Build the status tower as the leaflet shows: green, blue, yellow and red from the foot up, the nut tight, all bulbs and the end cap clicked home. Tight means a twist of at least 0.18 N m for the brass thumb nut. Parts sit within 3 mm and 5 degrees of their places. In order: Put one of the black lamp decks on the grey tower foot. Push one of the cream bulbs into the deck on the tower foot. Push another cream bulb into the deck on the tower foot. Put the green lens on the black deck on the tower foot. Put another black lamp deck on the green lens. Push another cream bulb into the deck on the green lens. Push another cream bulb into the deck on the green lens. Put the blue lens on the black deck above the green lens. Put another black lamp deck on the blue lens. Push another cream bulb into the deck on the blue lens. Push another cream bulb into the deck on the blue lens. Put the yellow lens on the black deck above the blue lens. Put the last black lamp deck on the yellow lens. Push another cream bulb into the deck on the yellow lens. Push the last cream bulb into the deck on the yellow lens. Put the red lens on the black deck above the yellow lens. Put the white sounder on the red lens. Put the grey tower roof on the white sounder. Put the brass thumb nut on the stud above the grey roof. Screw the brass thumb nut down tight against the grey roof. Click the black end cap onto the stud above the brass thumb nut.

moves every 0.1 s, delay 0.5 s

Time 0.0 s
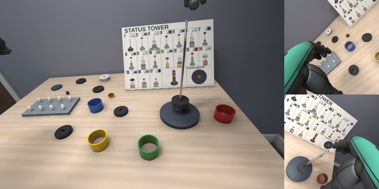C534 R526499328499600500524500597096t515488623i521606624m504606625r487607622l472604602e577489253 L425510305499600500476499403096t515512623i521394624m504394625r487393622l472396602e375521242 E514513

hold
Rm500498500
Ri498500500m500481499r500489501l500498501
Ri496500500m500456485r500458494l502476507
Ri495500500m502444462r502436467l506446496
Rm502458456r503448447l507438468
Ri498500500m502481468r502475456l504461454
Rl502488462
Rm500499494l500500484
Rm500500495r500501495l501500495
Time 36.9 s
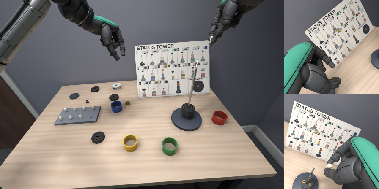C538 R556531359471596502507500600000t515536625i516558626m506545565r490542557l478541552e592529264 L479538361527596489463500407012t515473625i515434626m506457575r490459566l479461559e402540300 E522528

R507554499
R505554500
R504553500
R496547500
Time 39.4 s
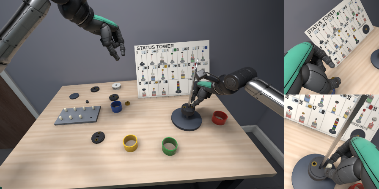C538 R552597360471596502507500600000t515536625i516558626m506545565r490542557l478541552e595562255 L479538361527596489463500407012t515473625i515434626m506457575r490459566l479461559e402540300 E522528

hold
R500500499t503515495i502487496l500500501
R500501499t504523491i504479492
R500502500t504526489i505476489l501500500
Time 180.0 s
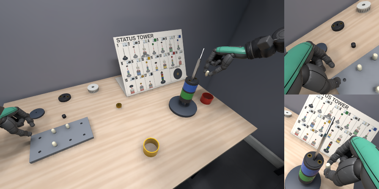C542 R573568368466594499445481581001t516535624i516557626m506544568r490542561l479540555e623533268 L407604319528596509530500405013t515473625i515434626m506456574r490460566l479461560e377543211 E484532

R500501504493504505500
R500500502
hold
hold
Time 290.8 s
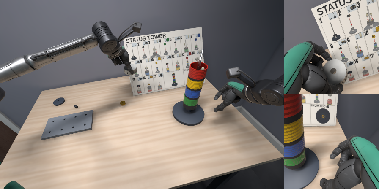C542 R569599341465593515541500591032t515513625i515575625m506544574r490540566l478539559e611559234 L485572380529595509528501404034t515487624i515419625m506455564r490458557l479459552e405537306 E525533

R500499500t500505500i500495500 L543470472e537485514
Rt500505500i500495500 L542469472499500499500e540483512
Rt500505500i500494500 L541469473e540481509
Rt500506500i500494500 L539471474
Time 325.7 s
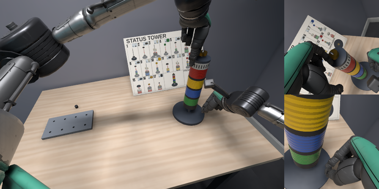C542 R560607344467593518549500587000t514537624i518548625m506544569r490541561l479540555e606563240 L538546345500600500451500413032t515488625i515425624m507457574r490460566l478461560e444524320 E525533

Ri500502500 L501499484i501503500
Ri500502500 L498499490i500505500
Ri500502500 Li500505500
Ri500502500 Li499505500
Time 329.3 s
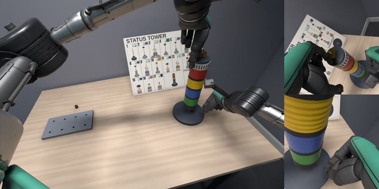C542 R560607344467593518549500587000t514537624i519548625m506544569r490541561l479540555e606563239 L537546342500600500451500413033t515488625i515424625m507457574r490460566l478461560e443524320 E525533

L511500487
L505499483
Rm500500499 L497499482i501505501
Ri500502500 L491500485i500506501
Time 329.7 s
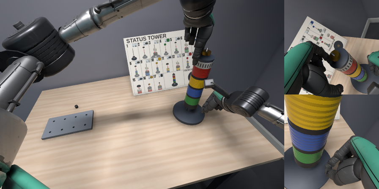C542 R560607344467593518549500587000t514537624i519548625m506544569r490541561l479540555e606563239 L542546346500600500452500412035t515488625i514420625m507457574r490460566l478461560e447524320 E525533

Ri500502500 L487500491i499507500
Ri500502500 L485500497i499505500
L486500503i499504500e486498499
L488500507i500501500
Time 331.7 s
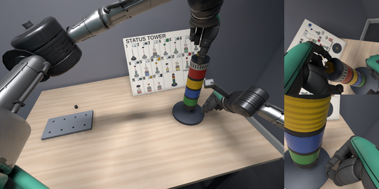C542 R560607344467593518549500587000t514537623i519548625m506544568r490541561l479540555e606563240 L545547348500600500451500413038t515488625i516413625m507457574r490460566l478461560e451524321 E525533

hold
Lt500503500i500497501m499500504
Rt501503499 Lt500510500i503491501m499498520
Lt500518500i505482500m498478542
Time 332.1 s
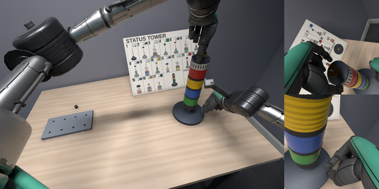C542 R560607344467593518549500587000t514537623i519548625m506544568r490541561l479540555e606563239 L545547350500600500451500413036t515488625i515417625m507457574r490460566l478461560e451524320 E525533

Lt501520498i506481498m500445545
Lt501515497i506487498m500446529
Lt500507498m501456511
Lm501478500
Lt500501500m501491500
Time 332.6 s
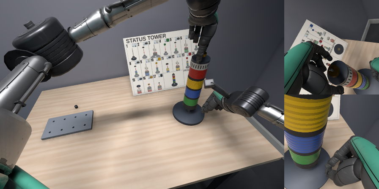C542 R560607344467593518549500587000t514537623i519548625m506544568r490541561l479540555e606563239 L545547350500600500451500413045t515494625i517411626m506457587r490460566l478461560e451524320 E525533

hold
L500499499
hold
Lt500493502i500504501m500502500
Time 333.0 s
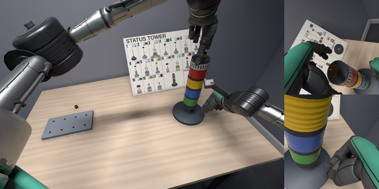C542 R560607344467593518549500587000t514537623i519548625m506544568r490541561l479540555e606563239 L545547350500600500451500413096t515512623i523394624m505399626r490460566l478461560e451524320 E525533

R499503501 L500500500500498500500t500488501i500511501m500508499
R498506502 L500499500500496500500t500484501i500515501m500512500
R496512503 L500499500500493500500t500488500i500512500m500512500
R495516503 L500499500500489500500t500489500i500511500m500513500
R495518502 L500500500500487500500t500487500i500512500m500512500e509494499
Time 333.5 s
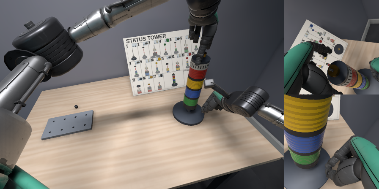C542 R560607344467593518549500587000t514537623i519548625m506544568r490541561l479540555e606563239 L545547350500600500451500413096t515512623i524394624m506393626r490460566l478461560e452524320 E525533

R497516501 L500500500500485500500t500487500i500512500m500512500
R499513499i500502500 L500499500500485500500t500489500i500512500m500512500
R500511498t501505499i500500499m500500501 L500499499500485500500t500491500i500510500m500512500
R500513498t502513495i502492495m500501500 L500500501500485500500t500498500i500505500m500511500
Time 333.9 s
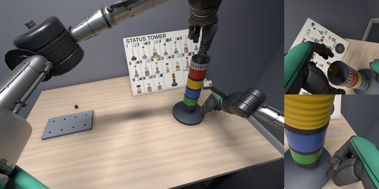C542 R559610345467593518549500587000t514537623i519548625m506544568r490541561l479540555e605564240 L545547350500600500456500410075t515497624i524409625m506404625r490460566l478461560e453523320 E525533

R500514499t502521491i503483490m500501498r500501498l500501499 L501501502500485500500t500498500i500504500m500505500
Rt502521491i502481489m500500497l500501498 L501501503500485501500t500501500i500501500m500501500
R501513500t502521492m500500497r500501497 L501501503500485501500t500493499i500505499m500502499r500499499l501500499
Rt504521492m500500497l500501498 L501501503500485500500t501486497i499508498m500506498r500500497l501500497e513495497
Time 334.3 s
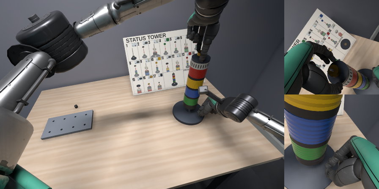C542 R558615346467593518548500588000t514537623i519548625m506544568r490541561l479540555e603567240 L545546350500600500474500403046t515483624i524423625m506419625r490460566l478461560e456521320 E525533

Rr500501498l500501498 L501501503500485500500t501484496i499509498m500507498
R503514500t504522492i504481490m500501498r499501498 L501501502500486500500t500503501i500499500m500499501r500500501l500500501
Ri504480490 L501500502500487500500t499508502l500500502e511491495
L500500502500489500500t499509502i500498501m500496502
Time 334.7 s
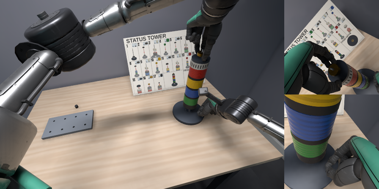C542 R558615346467592519548499588000t513540622i517548624m506544566r490542559l479541554e604567241 L546546351500600500495500400035t515479625i524429626m506429625r490460566l478461560e462520320 E525533

L501500503500492500500t500501500i500499500m500501500e506490496
Rt504522491i504479489 L501504503499497501500t500494500m500505500
Ri504478489 L502501503499501501500m500506500
Rt504522491 L501500503500503500500m500505500
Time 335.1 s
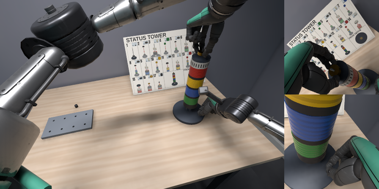C542 R557614345467592519548499588000t513541622i517548624m506545563r490542557l478542552e604567240 L545546351500600500516500401022t515469623i524432625m506433624r490460564l479461558e467519318 E525533

L501501503500505500500m500502500
L501502503499521500500t500496499i499502500m500503499
Ri504478489 L502502503499541500500t501489496i499506499m500506497r500500497l500500498
L501502503499554500500t501490497i499505499m500505497e454509509
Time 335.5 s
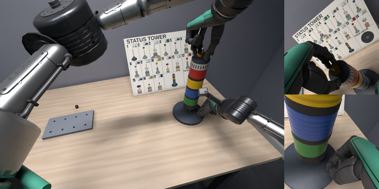C542 R558615346467592519548499588000t513541623i517549624m506545563r490543556l478542551e604567241 L546547351500600501527500404029t515475624i524430625m506432625r490460566l479461559e469516317 E525533

L501501502500557500500r500500497l501500497
L502501501500557500500t501490497i499505499m500506498r500500497
L502501501500558500500t501488496i499507498m500507497r500500497l501499498
L502501501499558500500t501486495i499509498m500509496r500500497l500500498
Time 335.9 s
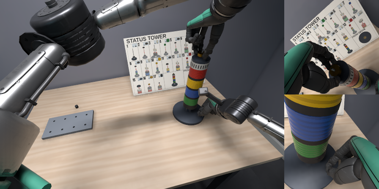C542 R558615346467592519548499588000t513541623i518549625m506545563r490543556l478542551e604567241 L546547351500600500515500401022t515470624i524430625m506435626r490460566l479461559e466517318 E525533

L502502501499557500500t502484495i499510498m500511496r500500497l500500498
L503502501499557500500t502482494i499511498m500512496l500500498
L503502500499558501500r500499497l500499498e528506500
L503502499499558501500t503481493l500499498
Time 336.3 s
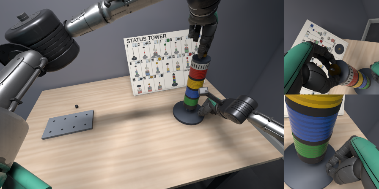C542 R558615346467592519548499588000t513541623i517549625m506545563r490543556l478542551e604567240 L545547351499600501443500418019t515467623i523431625m506435625r490460562l479461557e450521321 E525533

L502502498499557501500t504481493m500510496l500499498
L502502498498541501500
L502501498498520501500t505480493i499508498r499499499l500499499
hold
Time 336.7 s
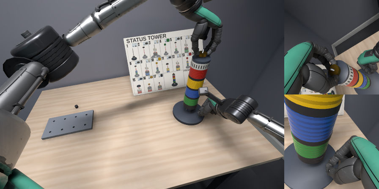C542 R558615346467592519548500588000t513541623i517549625m506545563r490543556l478542551e604567240 L545546352500600501401500483018t514467623i523432625m506436625r491460559l479460554e449528321 E525533

hold
L501502498t505478492i499506498m500508496r500498499
hold
hold
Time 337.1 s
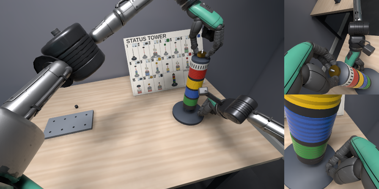C542 R558615346467592519548500588000t514541623i517549625m506545563r490543556l478542551e604567240 L546546352501600501415501552018t513469624i523434625m506437625r491459557l479459552e466527319 E525533

L501501502500500500500
hold
hold
hold
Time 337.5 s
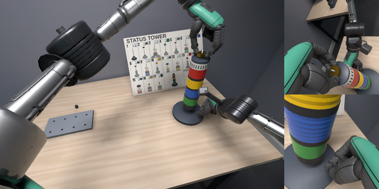C542 R558615346467592519548500588000t514541623i517549625m506545563r490543556l478542551e604567240 L546546352501600500417501556018t514469624i523434625m506437625r490458556l478458551e467527319 E525533

Lt504480493i499508498
L501501502500500500500
hold
Rt504521491i505479489
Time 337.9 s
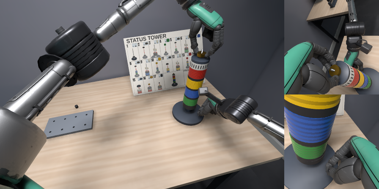C542 R558615346467592519548499588000t514541623i517549625m506545563r490543556l478542551e604567241 L546546352502600501417501556018t514468623i523433625m506437625r490457555l478458551e467527319 E525533

Rt504520491
Rt504521491 Lt503482494m500508497
L502501500499499501500t502492498i500504499m500504499
Ri505478489 L502502498498497502500t500501500i500499500m500499500
L502502498498496502500
Rt504522491 L502502500499496501500t501500500i500497500m500498500
L502502502500482501500t501500500i500497500m500498500
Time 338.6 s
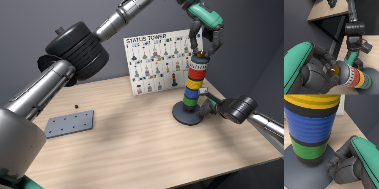C542 R558615346467592519548499588000t514541623i517549625m506545563r490543556l478542551e604567241 L545546352502600502417501556018t515468623i523433625m506437625r490457555l478458551e467527319 E525533

L501502503500462500500t501500499i500497500m500497500
L500502502500447500500t502500499i500499500
L500501502499443499500i500502500e457497502
L502501501499443499500i500503500
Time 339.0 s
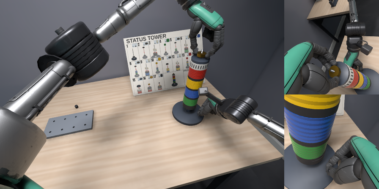C542 R558615346467592519548499588000t514541623i517549625m506545563r490543556l478542551e604567240 L546546351501600500416501554022t513471624i523432625m506436625r490457555l478458551e466527319 E525533

L502501502500443499500t500501500m500499500r500501501l500500501
L502501501500443499500t500502500r500502502l500502502
L502500502500442499500m500499500r500502502
L502501503500442500500i500499500r500501503l501501502e525481497
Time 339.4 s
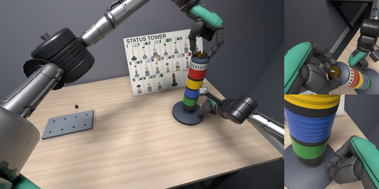C542 R558615346467592519548499588000t513542623i517549625m506545563r490543556l478542551e604567241 L545547352499600501401499513027t514473624i523429625m506433625r490457555l478458551e455530321 E525533

L502502503500442500500t500501501m500499500r500501504l501501504
L501501503500442501500t500501501l501500503e544481492
L501501503500442501500t500501501m500500501r500501507l500501505
L501500503500458501500t500496500i500503500m500504500e538486489
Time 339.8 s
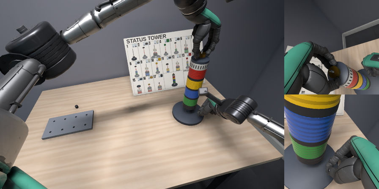C542 R558615346467592519548499588000t513542623i517549625m506545563r490543556l478542551e604567241 L546547351500600500421500438027t515474623i523432625m506432625r490458557l478459552e447525321 E525533

L501502502500481501500t500495500
L500501503500498501500t500495500i500503501m500505500
L500502502500504501500t500501500i500503500m500505500
L501502503499519501500i500504500
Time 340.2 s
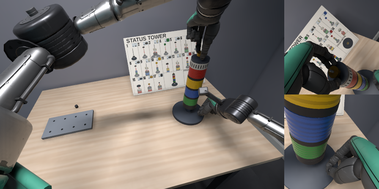C542 R558615346467592519548499588000t513542623i517549625m506545563r490543556l478542551e604567241 L546547351501600500489500401029t515475624i523431625m506431625r490460561l479461556e459518319 E525533

L502502502499539501500t500494498i500502499m500502499
L501502502499553501500t501485496i499506498m500505497r500500497l501499498
L501502501499557500500t502478494i499508497m500508496e456513507
L501502502499557500500t502479494i499510497m500510496r500500497l501499497
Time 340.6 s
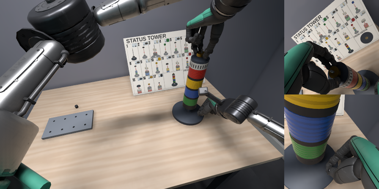C542 R558615346467592519548499588000t514542623i517549625m506545563r490543556l478542551e604567241 L546546351501600501525500403023t515472624i523434625m506434625r490460566l478461559e468515317 E525533

L501502502500557500500t502478493i499512497m500511496r500500497
L502502503500557500500r500500497l500500498
L502502503499557500500m500511495r500500497l500500498
L502502503499558500500t501480493i498510496r500500497l500500498
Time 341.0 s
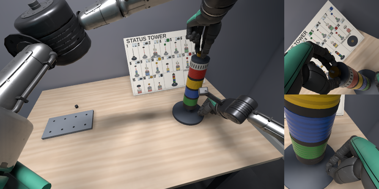C542 R558615346467592519548499588000t513542623i517549625m506545563r490543556l478542551e604567241 L546546351499600500480500402020t515471624i523435625m506436625r490460566l479461559e458517319 E525533

L502502502499558500500
L502502502500558500500t501481494i498509497m500509496r500499497l500499498e539501498
L502502502500557500500
L501502501500542500500t502479493i498510497l500499498
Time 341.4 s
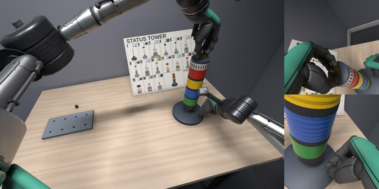C542 R558615346467592519548499588000t513542623i517549625m506545563r490543556l478542551e604567241 L546546351499600501416500445018t516470624i524436625m506437625r490460562l479460556e447524321 E525533

L501502501500521500500
Lr499499499l500499499
hold
hold
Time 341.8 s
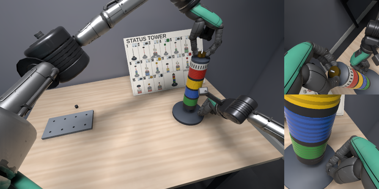C542 R558615346467592519548499588000t513542623i517549625m506545563r490543556l478542551e604567241 L546546351500600500402500522018t515470624i524436625m506437624r490460559l479460553e456528321 E525533

L501501502500500500500r500498499
hold
hold
hold
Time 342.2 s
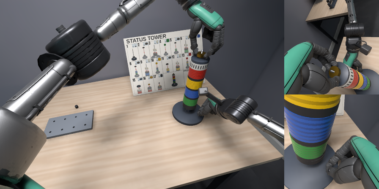C542 R558615346467592519548499588000t513542623i517549625m506545563r490543556l478542551e604567241 L546546351501600500418501557018t515470624i524436625m506437625r490459557l478459551e468526319 E525533

L501502502500498501500t501484495i498507498m500507497
L501502502500496502500t500495498i499502499m500502499
L501502502501495502500t500501500i500499500m500499500
L502502503501492501500m500499500
L502502504500475500500t501501500i500498500m500498500
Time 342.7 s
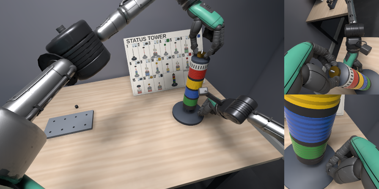C542 R558615346467592519548499588000t513542623i517549625m506545563r490543556l478542551e604567241 L546546352502600499418502557018t515470624i524436625m506437625r490457556l478458551e468526319 E525533

L501502504500457500500t501502500i500498500m500498500
L500502503500446499500t501503500i500496500m500496500e451502505
L500501501500443499500i500498500
L501501501500443499500t500502500r500501501l500500501
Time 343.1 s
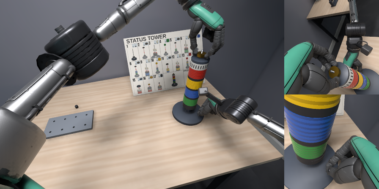C542 R558615346467592519548499588000t513542623i517549625m506545563r490543556l478542551e604567241 L546546352500600500415500553021t515472624i524435625m506436625r490457556l478458551e467526319 E525533

L502501501500443499500m500499500r500502504l501502503
L502500502500442499500i500499500m500499500l501503504
L502500502500442499500r500501507l500501504e516479497
L502501503500442500500r500501505l500501502
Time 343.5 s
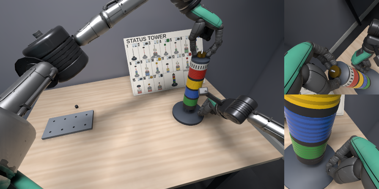C542 R558615346467592519548499588000t513542623i517549625m506545563r490543556l478542551e604567241 L546547352499600500400499497027t515475624i524432625m506433625r490457556l478458551e454528321 E525533

L502501503500442500500r500500504l500500502
L502501503500442500500r500500502l500500502e546484491
L501501502500446501500t500498500i500501500m501502500r500500502l501500503
L501500502500465501500t500495500i500503500m501504500
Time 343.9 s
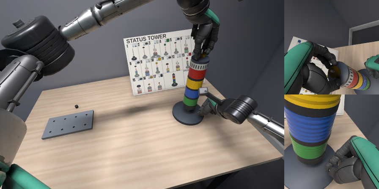C542 R558615346467592519548499588000t513542623i517550625m506545563r490543556l478542551e604567241 L546547352500600500433500426030t515476624i524431625m506431625r490459560l479460554e447523321 E525533

L501502502500487501500
L500502503500500501500t500496500i500503500m500504500
L500502503499507501500t500501500i500503500m500504500
L501502503499525501500i500503501
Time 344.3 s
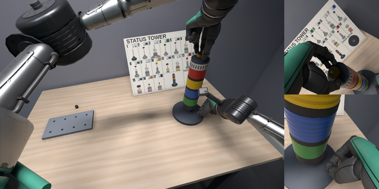C542 R558615346467592519548499588000t513542623i517549625m506545563r490543556l478542551e604568241 L546547352501600500505500400030t515476624i524431625m506431625r490460565l478460557e461517319 E525533

L501502502499544501500i500503501m500499500
L501502502499555501500t500495499i499500500m500501499e456511509
L500502502499557500500t501486497i499504498m499505498r500500498l500500499
L501502502499558500500t501478493i498508496m499510496r500500497l500500497
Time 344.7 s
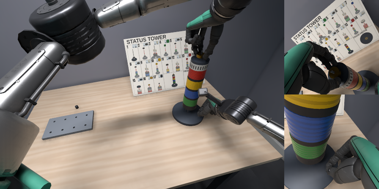C542 R558616346467592519548499588000t513542623i517550625m506545563r490543556l478542551e604567241 L546547352501600501524501403023t516473625i524434625m507435625r490460566l479461559e468515317 E525533

L501501503500558499500t501477492i498511496m499511496e475517503
L502501503500558499500i498512496r500500497
L502501503499557499500t501479493r500500497l501499498
L502501503499557500500l501499498
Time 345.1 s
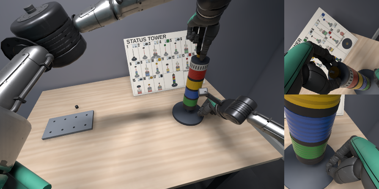C542 R558615346467592519548499588000t513542623i517550625m506545563r490543556l478542551e604567241 L546547352499600500465500406022t516474624i524436626m507436625r490460566l479461559e457517320 E525533

L502501503499558500500t500479493r500500497l500499498
L502502503499558500500
L501501502499555500500r500499497l500500498
L501501502499536500500
